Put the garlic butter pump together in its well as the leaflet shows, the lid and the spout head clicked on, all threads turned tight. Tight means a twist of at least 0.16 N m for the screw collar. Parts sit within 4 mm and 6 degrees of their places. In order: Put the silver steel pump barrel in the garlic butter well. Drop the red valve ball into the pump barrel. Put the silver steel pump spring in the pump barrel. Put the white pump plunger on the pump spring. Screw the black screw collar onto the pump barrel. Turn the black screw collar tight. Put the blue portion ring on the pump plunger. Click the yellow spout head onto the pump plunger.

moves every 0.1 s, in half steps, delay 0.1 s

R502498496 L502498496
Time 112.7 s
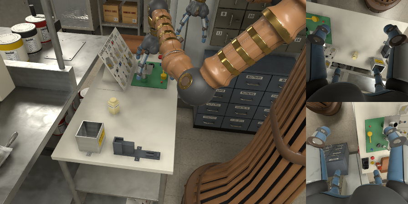C540 R563635576490600502450493586196t500390679i609500679m500609679r391500679e673580565 L506641485499599513575509434195t500610679i610500679m500390679r390500679e533591376

B501497498
L501498497 B505491494
B510482489
B515473483
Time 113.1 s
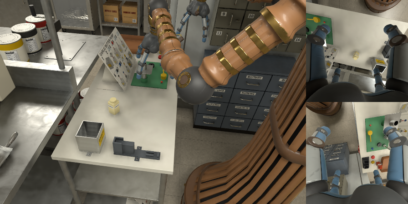C540 R565635579490600503451493587196t500390679i609500679m500609679r391500679e674580566 L506641488500599513574509433195t500610679i610500679m500390679r390500679e532591379

B520464478
B523458473
B525453470
B527449468
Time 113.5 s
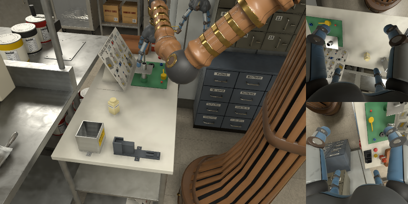C540 R572636603491600503457493590196t500390679i609500679m500609679r391500679e679580580 L506642516501599513569509428195t500610679i610500679m500390679r390500679e526591403

B528447467
B528447466
B527448467
B526452469
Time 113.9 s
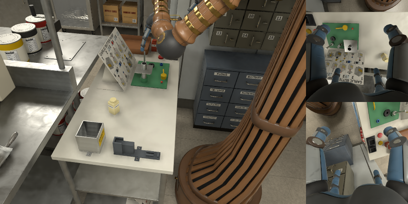C540 R586636635491600504466493594196t500390679i609500679m500609679r391500679e690580600 L512641555502599512561509421195t500610679i610500679m500390679r390500679e519591439

B523457472
B520463476
B516470481
B512478486
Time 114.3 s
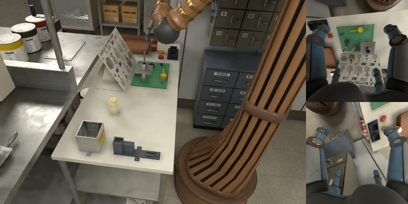C540 R598636659491600504474494596196t500390679i609500679m500609679r391500679e701580617 L519642585503599512555508417195t500610679i610500679m500390679r390500679e517591470

B507488492
hold
hold
B500500500
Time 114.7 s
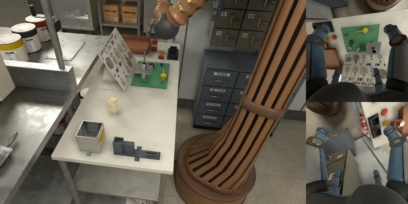C540 R602636664491600504476494597196t500390679i609500679m500609679r391500679e704580622 L521641592503599512553509416195t500610679i610500679m500390679r390500679e516592480

hold
R503506505
R503510505e497508503 Le495502509
R503510500e497514503
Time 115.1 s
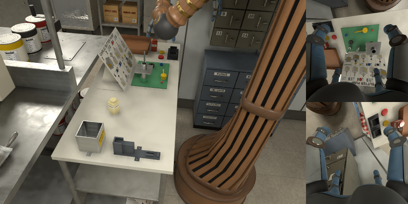C540 R602636664492600505476493597196t500390679i609500679m500609679r391500679e704580622 L521641592503599512553509416195t500610679i610500679m500390679r390500679e516591481

R499510494e497516503 L499496494e493510505
R499512492e496516502 Le492510506
R501516493e496520502 L501496493e492512509
R501520496e497524503 Le491514511
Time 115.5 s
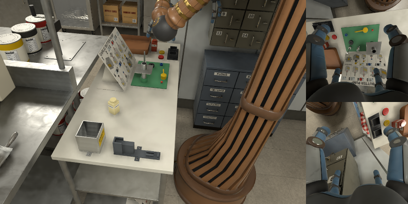C540 R602639664491600505476493597196t500390679i609500679m500609679r391500679e704583622 L521641592503599512553509416195t500610679i610500679m500390679r390500679e515594481

R501524498e496526505 Le490516512
R503528500e496528505 Le490518512
R501530498e497532503 Le490520512
R500532497e496534502 Le488520511
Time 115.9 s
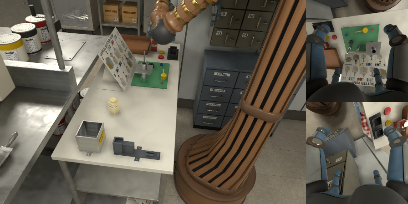C540 R602645664492600505476493597196t500390679i609500679m500609679r391500679e704589622 L521641592503599512553509416195t500610679i610500679m500390679r390500679e514598483

R501532496e495536503 Le487522513
R501534496e496538505 L501498496e486524514
R501536496e496540505 Le487524515
R500538497e496540502 Le487522515
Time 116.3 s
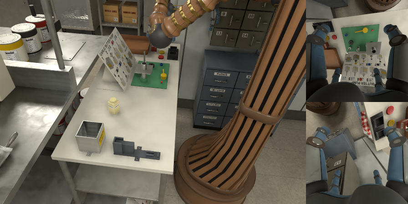C540 R602653664491600505476493597196t500390679i609500679m500609679r391500679e704597622 L521641592503599512553509416195t500610679i610500679m500390679r390500679e511603484

R501540498e496540502 Le487522515
R503542497e496542502 Le487522515
R501544496e496542502 Le486522517
R501544496e496542502 Le486522517
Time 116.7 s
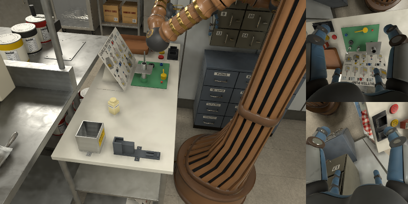C540 R602663664492600505476493597196t500390679i609500679m500609679r391500679e704605622 L521641592503599512553509416195t500610679i610500679m500390679r390500679e509609487

R500544497e496542502 Le487524515
R500540497e496542502 Le489522517
R500536497e496540502 Le488520518
R501536498e497540503 Le488520518
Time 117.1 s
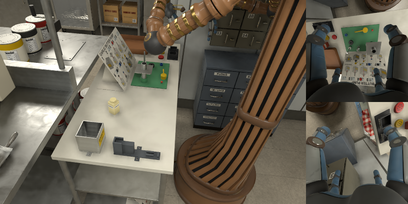C540 R602673664492600505476493597196t500390679i609500679m500609679r391500679e704615621 L521641592503599512553509416195t500610679i610500679m500390679r390500679e506614489

R503538497e497542503 Le488522518
R501540496e497544503 Le486520517
R500542497e496544502 Le482514516
R500540497e495542503 Le476508514
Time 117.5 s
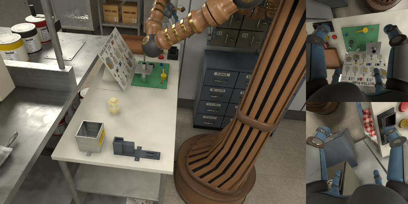C540 R602682664491600505476493597196t500390679i609500679m500609679r391500679e704624621 L521641592503599512553509416195t500610679i610500679m500390679r390500679e504619492

R500538497e496540505 Le474504513
R501536496e497540503 Le476502511
R503536497e497540503 Le476502511
R501534498e496540505 Le477504512
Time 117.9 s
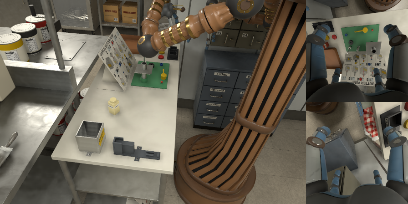C540 R602691664491600505476493597196t500390679i609500679m500609679r391500679e704633621 L521641592503599512553509416195t500610679i610500679m500390679r390500679e498621494

R501532498e495540506 Le480504512
R500530497e496538505 L500500497e481504510
R501528496e496534505 Le484504510
R501526496e496528505 Le486502507
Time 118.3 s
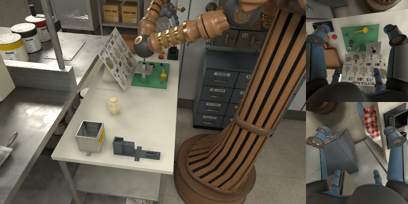C540 R602698664491600505476493597196t500390679i609500679m500609679r391500679e704641622 L521641592503599512553509416195t500610679i610500679m500390679r390500679e494622496

R501522498e497524503 Le489500507
R501518498e496520502 Le492500506
R500516497e496518502 Le493502505
R501514496e497516503 Le493502505
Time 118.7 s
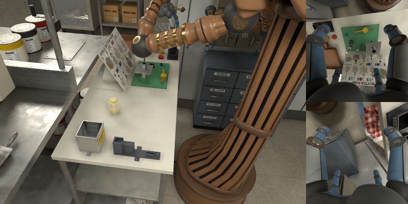C540 R602703664491600505476493597196t500390679i609500679m500609679r391500679e704647622 L521641592503599512553509416195t500610679i610500679m500390679r390500679e491623497

R501512496e497512503
R501506498e497508503
R501502498
hold
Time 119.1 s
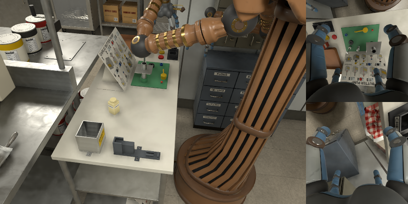C540 R602705664491600505476493597196t500390679i609500679m500609679r391500679e704649622 L521641592503599512553509416195t500610679i610500679m500390679r390500679e490623498

hold
E504500
E522500
E552500
E586500
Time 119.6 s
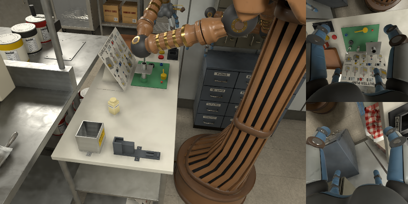C540 R602705664491600505476493597196t500390679i609500679m500609679r391500679e704649622 L521641592503599512553509416195t500610679i610500679m500390679r390500679e490623498

E614500
L502500496 E631500
E633500
E620500
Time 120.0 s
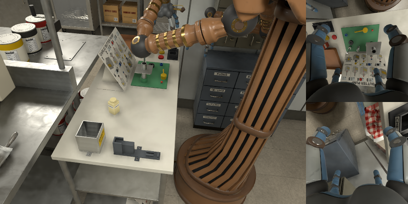C540 R602705664491600505476493597196t500390679i609500679m500609679r391500679e704650622 L521641592503599512553509416195t500610679i610500679m500390679r390500679e490624498

E594500
E559500
hold
hold
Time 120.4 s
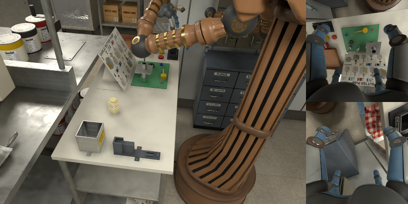C540 R602705664491600505476493597196t500390679i609500679m500609679r391500679e704650622 L521641592503599512553509416195t500610679i610500679m500390679r390500679e490624498

hold
hold
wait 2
L481498483502500502500t500498500i498500500m500502500r502500500e481482477
L460500468504500504500t500492500i492500500m500508500r508500500e463466446
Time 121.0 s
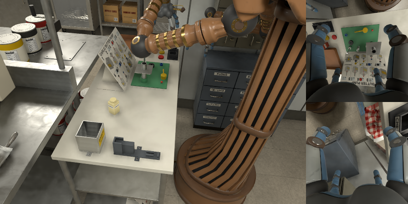C540 R602705664491600505476493597196t500390679i609500679m500609679r391500679e704650622 L521641592503599512553509416195t500610679i610500679m500390679r390500679e490624498

L437514452509500511500t500488500i488500500m500512500r512500500e453458409
L425532443513500517500t500489500i489500500m500511500r511500500e451450381
L423546439505500512500t500492500i489500500m500511500r511500500e457442387
L427554444494500506500t500495500i489500500m500511500r511500500e474456424
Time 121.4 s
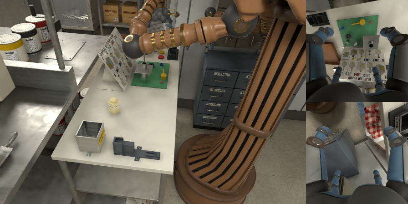C540 R602705664491600505476493597196t500390679i609500679m500609679r391500679e704650622 L508645584495598518552518417177t500598679i598500679m500402679r402500679e481615480

L438558458480500495500t500495500i489500500m500511500r511500500e482456467
L454558471473500486500t500494500i489500500m500511500r511500500e488462499
L469556482479500489500t500493500i489500500m500511500r511500500e497488512
L485556487486500493500t500492500i489500500m500511500r511500500
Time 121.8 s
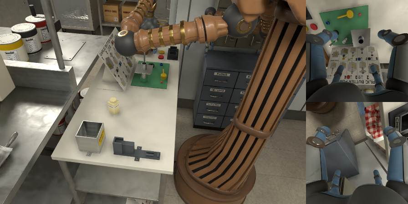C540 R602705664491600505476493597196t500390679i609500679m500609679r391500679e704650622 L494658575497600506552507415157t500591679i585500679m500415679r415500679e476605470

L495546490t500492500i488500500m500511500r511500500
L498532494t500491500i488500500m500512500r512500500
L500516496t500491500i488500500m500512500r512500500
Lt500491500i488500500m500512500r512500500
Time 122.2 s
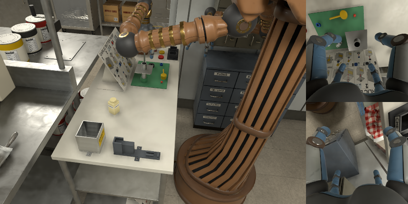C540 R602705664491600505476493597196t500390679i609500679m500609679r391500679e704650622 L492668573500600500552500415134t500581679i572500679m500428679r428500679e477609471

Lt500491500i488500500m500512500r512500500
Lt500490500i488500500m500512500r512500500
Lt500488500i488500500m500512500r512500500
Lt500488500i487500500m500513500r513500500
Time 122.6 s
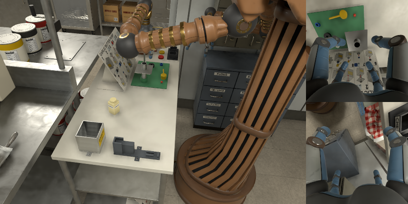C540 R602705664491600505476493597196t500390679i609500679m500609679r391500679e704650622 L492669574500600500552500415108t500569679i558500679m500442679r442500679e477609471

Lt500488500i487500500m500513500r513500500
Lt500487500i489500500m500511500r511500500
Lt500487500i494500500m500506500r506500500
Lt500487500i497500500m500504500r504500500
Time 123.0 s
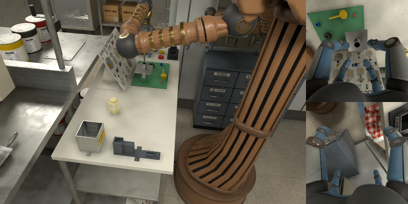C540 R602705664491600505476493597196t500390679i609500679m500609679r391500679e704650622 L492669573500600500552500415078t500554679i543500679m500456679r456500679e477609471

Lt500496499i493500498m500507498r507500498
Lt500488495i480500492m500520492r520500492
L502498496t500498499i499500499m500501499r501500499
L502498494t500490497i491500496m500509496r509500496
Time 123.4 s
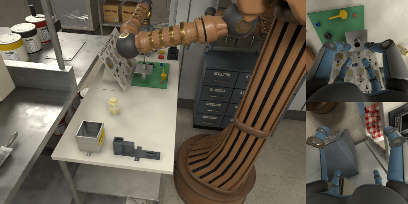C540 R602705664491600505476493597196t500390679i609500679m500609679r391500679e704650622 L492669574500600500552500415057t500542678i534500677m500466677r466500677e477609471

Lt500502503i511500504m500489504r489500504
hold
hold
hold
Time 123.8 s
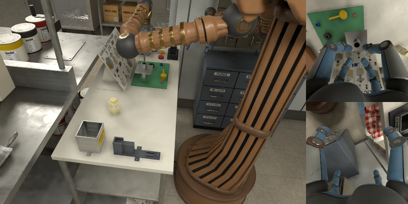C540 R602705664491600505476493597196t500390679i609500679m500609679r391500679e704650622 L492669573500600500552500415054t500538678i536500677m500464677r464500677e477609470

L500518496
L500540496
L502554498e508522500
L502558498500500500500
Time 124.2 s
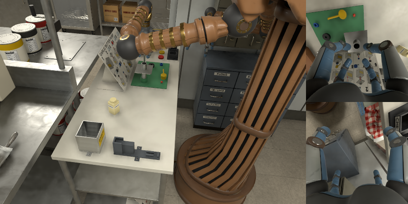C540 R602705664491600505476493597196t500390679i609500679m500609679r391500679e704650622 L492673573500600500552500415059t500540679i539500679m500461679r461500679e478611470

L502558496
L502554496
L502550496
L500546498e508518500
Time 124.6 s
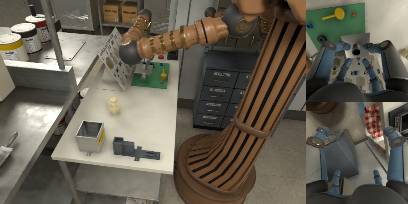C540 R602705664491600505476493597196t500390679i609500679m500609679r391500679e704650622 L492686573500600499552499415059t500540679i539500679m500461679r461500679e480617470

L500540496
L500528498
L502522498
L502518498
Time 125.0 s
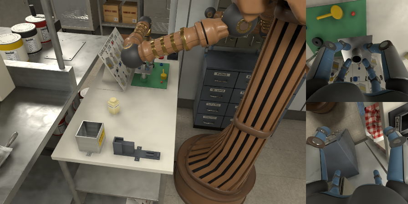C540 R602705664491600505476493597196t500390679i609500679m500609679r391500679e704650622 L492695573500600500552500415059t500540679i539500679m500461679r461500679e482621469

L500512496
hold
hold
hold
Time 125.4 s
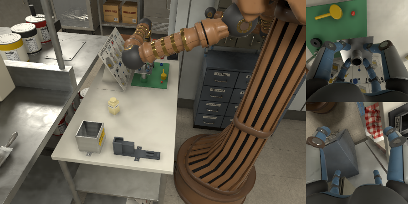C540 R602705664491600505476493597196t500390679i609500679m500609679r391500679e704650622 L492697573500600500552500415059t500540679i539500679m500461678r461500679e482622469

hold
L500500498t500495500i496500500m500504500r504500500
L500496498
Lt500494499i496500500r504500500
Lt500495500i496500500m500504500r505500500
